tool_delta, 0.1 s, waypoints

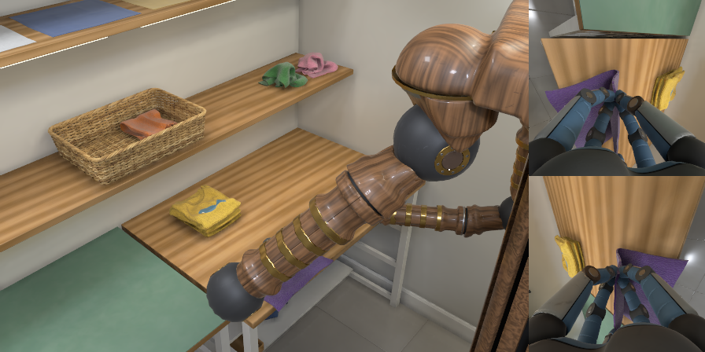R 115 1106 1309, -49 72 48, -12 49 -86, 2, tips 0 -9 180, 10 4 179, 0 12 181, -11 -2 183. L -51 1105 1142, -45 77 44, -89 -45 -13, 0, tips 0 6 181, 11 -5 178, 2 -13 184, -10 -3 181. Base. Camera 1196, -2 55 83, 100 3 0

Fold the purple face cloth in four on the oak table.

R509508497503496501498t500534475i457496463m501451458r550502455 L509491496497498500500t500463473i459504466m498553455r547503458 B500500500
